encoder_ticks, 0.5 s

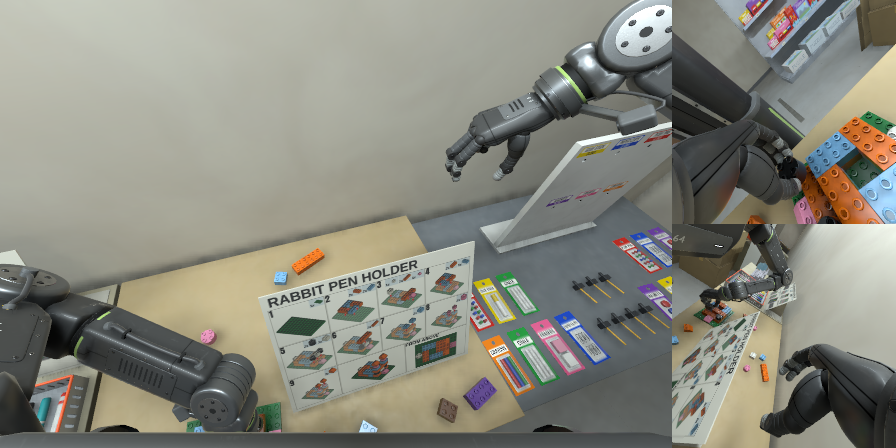R joints 95 65 -78 105 123 -79 -44, 449 -219 423, 0 0 -100, 6 100 0, 51, tips 13 8 105, 20 71 105, 6 71 105, -8 34 55, -18 33 50. L joints 59 47 -127 138 66 -59 -76, 87 150 80, 0 0 -100, 98 19 0, 25, tips 12 -20 104, 20 -57 105, 6 -58 105, -9 -36 47, -18 -35 42. Torso joints 818. Base. Head 0 52. Camera 129 -1 702, 62 0 -78, 0 -100 0
3134,2793,1159,3246,3445,1153,1543,51,13,8,105,20,71,105,6,71,105,-8,34,55,-18,33,50,2719,2581,601,3613,2797,1380,1182,25,12,-20,104,20,-57,105,6,-58,105,-9,-36,47,-18,-35,42,818,0,0,2048,2048,2635

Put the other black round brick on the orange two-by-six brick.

3134,2793,1159,3246,3445,1153,1543,52,13,8,105,20,72,105,6,71,105,-8,34,56,-18,33,49,2716,2576,601,3602,2802,1384,1175,10,14,-42,97,19,-48,102,5,-47,101,-9,-35,47,-18,-35,43,818,0,0,2048,2050,2637
